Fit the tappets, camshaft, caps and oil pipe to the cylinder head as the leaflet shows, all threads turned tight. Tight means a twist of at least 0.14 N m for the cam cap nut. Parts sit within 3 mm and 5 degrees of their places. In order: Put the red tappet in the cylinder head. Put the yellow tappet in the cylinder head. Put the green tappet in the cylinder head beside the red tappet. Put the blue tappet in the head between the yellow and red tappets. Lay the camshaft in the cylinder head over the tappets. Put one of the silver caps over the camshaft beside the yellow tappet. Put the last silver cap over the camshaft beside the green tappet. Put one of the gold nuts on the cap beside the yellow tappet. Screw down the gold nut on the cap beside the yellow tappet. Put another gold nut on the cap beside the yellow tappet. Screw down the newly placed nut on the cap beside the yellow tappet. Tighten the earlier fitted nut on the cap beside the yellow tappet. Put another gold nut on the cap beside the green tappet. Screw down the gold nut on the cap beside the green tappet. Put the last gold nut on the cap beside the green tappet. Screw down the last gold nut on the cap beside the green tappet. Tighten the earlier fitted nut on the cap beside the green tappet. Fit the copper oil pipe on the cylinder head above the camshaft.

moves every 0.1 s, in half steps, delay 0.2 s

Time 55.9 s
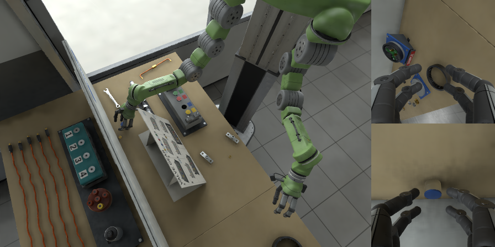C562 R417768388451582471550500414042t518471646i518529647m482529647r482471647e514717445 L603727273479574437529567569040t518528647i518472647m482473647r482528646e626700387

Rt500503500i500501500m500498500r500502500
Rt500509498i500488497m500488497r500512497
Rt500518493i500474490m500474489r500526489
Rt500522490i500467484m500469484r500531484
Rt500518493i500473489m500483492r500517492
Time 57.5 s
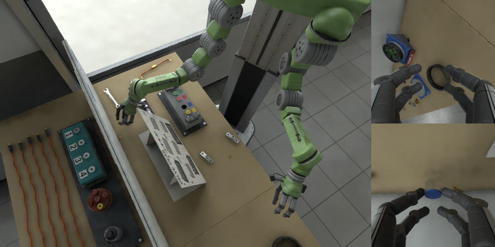C562 R421759391450582473548500412026t518479647i518521647m482515645r482485646e517718446 L603727273479575437529567569040t518528647i518472647m482473647r482528646e626700387

R594460558501516497500t500503499i500496499m500500501r500499500
R596464557503518496500t500505498i500493498m500497499r500503499
R596466555503518496500t500508498i500490497m500493498r500507498
R598470554501520497500t500507498
R600472553501522497500t500506498m500497499r500504499
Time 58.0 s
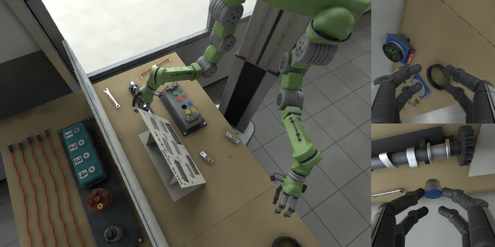C562 R444749406449584481535500406026t518480646i518521647m482516645r482484645e536722456 L603727273479574437529567569040t518528647i518472647m482473647r482528646e626700387

R604474547501524497500t500504498i500492498m500501500r500499500
R605476541501524497500t500503499i500494498m500503501r500497501
R611482534501528497500t500502500i500495499m500504502r500495502e552490559
R614488526502530499500t500503499m500503501r500497501e535488565
R614496513502534499500t500504499m500501500r500499500e508488561
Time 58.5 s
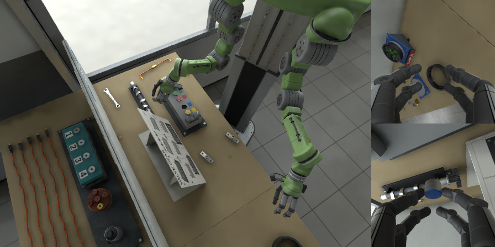C562 R470742419447584491516500401026t518479646i518521646m482513644r482487645e554721469 L603727273479574437529567569040t518528647i518472647m482473647r482528646e626700387

R613504498501538502500t500503499i500496499m500501500r500499500
R600514477502540504500
R585522460500538504500t500503499
R557530463500528504500t500504499i500495499
R531536478501514502500r500501500
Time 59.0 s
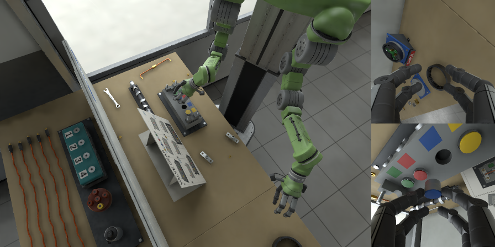C562 R498742419445583509484501401026t518479647i518521647m482515645r482485645e554718482 L603727273479574437529567569040t518528647i518472647m482473647r482528646e626700387

R512526492500506500500m500499500
R504510500
Rt500503499m500501500r500499500
Rt500502499i500496498
Ri500496499m500502501r500498501
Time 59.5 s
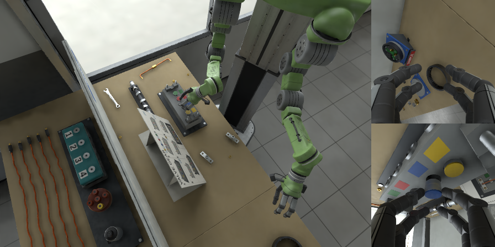C562 R504748414444582515474500403026t518480647i518522647m482515645r482486645e550718478 L603727273479575437529567569040t518528647i518472647m482473647r482528646e626700387

hold
R500500500t500505498i500493498m500497499r500502499
Rt500506498i500492497m500495498r500505498
R499500503
Ri500491497m500497499
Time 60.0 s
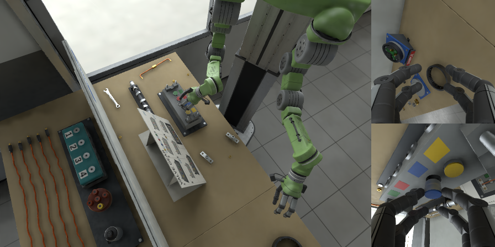C562 R504748414445582515474500403026t518479646i518521647m482515645r482485645e550718478 L603727273479575437529567569040t518528647i518472647m482473647r482528646e626700387

Rt500506499
hold
R500500500t500505499i500492498m500501500
R500506500t500504499i500494499m500502501r500498501
R500510500t500503499i500495499m500504501r500497501
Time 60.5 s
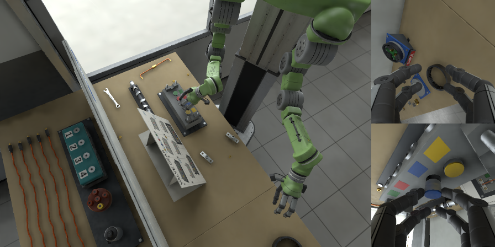C562 R504748414445582515474500403025t518480647i518521646m482511644r482488644e550718478 L603727273479575437529567569040t518528647i518472647m482473647r482528646e626700387

R500512500t500502499i500496499r500496501
R501514502i500497499m500504501r500496501
R501514502
R501512502t500504499i500495499m500500501r500500501
Rt500506499i500492498m500496499r500504499
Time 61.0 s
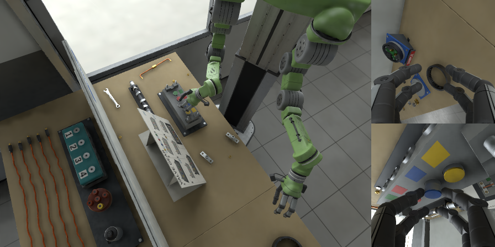C562 R503752414445582515474500403027t518479647i518521647m482516645r482484645e550719478 L603727273479575437529567569040t518528647i518472647m482473647r482528646e626700387

Rt500506498i500491497m500495498r500505498
Rt500505499i500493498m500497499r500503499
Rt500503498i500495498m500501500r500499500
Rt500503499i500496499m500503501r500497501
Rt500502499i500497499m500504501r500496501
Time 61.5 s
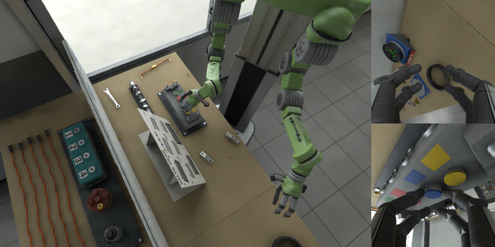C562 R503753414445582515474500403025t518480647i518521647m482512644r482488644e550719478 L603727273479575437529567569040t518528647i518472647m482473647r482528646e626700387

R500498504t500503499i500496499m500502501r500498501
Rt500505499i500493498m500498500r500502500
Rt500506499i500491498m500496499r500504499
hold
Rt500504499i500493499m500499500r500501500
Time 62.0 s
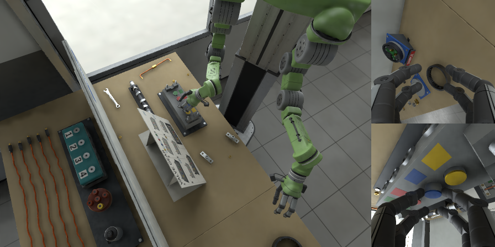C562 R503753414445582515474500403026t518479647i518521647m482515645r482486645e550719479 L603727273479575437529567569040t518528647i518472647m482473647r482528646e626700387

Rt500503499i500495499m500501501r500499501
Rt500501499i500498499m500501500r500499500
Rt500499500i500500499
Rt500499500i500501500m500501500r500499500
Rt500498500i500502500m500502500r500498500
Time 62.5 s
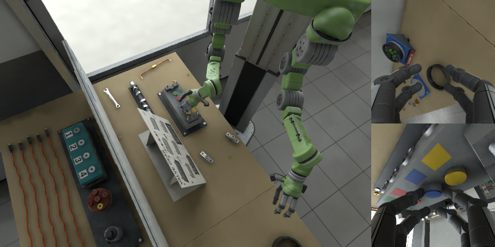C562 R503753414445582515474500403027t518479647i518522647m482513645r482487645e550719479 L603727273479575437529567569040t518528647i518472647m482473647r482528646e626700387

Rt500498500i500502500m500503500r500497500
Rt500496500i500504500m500506500r500494500
R501500502t500495500i500506500m500511501r500488501
Ri500504500m500511502
Rr500492501
